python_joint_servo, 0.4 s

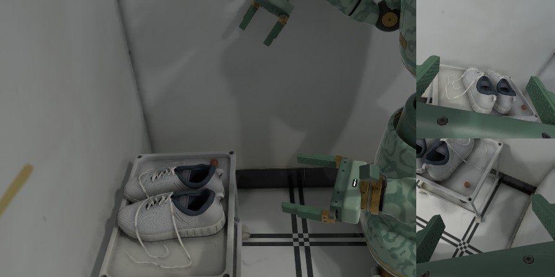R joints 15 -7 14 122 57 -108 166, 513 -217 747, 59 34 -73, 60 -79 11, 110. L joints -19 31 10 95 -28 36 -132, 435 388 703, 95 -31 -5, -30 -94 18, 110. Torso joints 210. Camera 486 1030 1292, 13 -80 -59, -99 -9 -11
right.servo_j([0.256, -0.116, 0.238, 2.131, 0.995, -1.882, 2.889])
right.gripper.move(0.110)
left.servo_j([-0.334, 0.539, 0.180, 1.665, -0.488, 0.634, -2.298])
left.gripper.move(0.110)
torso.move(0.210)

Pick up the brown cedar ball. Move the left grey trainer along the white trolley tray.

right.servo_j([0.254, -0.116, 0.239, 2.128, 0.994, -1.877, 2.885])
left.servo_j([0.030, 0.467, -0.174, 1.430, -0.148, 0.173, -2.279])
torso.move(0.211)
